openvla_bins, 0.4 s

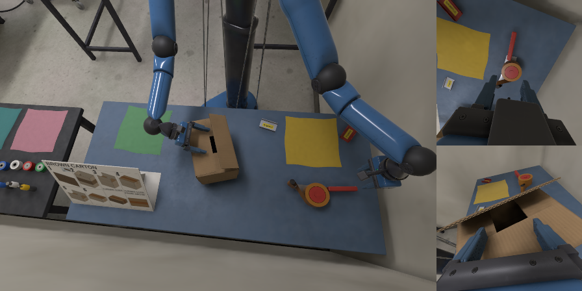R -58 -21 923, 89 26 38, -13 93 -33, 94. L 517 115 746, 6 34 94, 2 94 -34, 51. Base. Camera 1067, -6 -34 -94

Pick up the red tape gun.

128 128 128 128 128 128 254 128 130 135 128 128 128 138 128 128 128
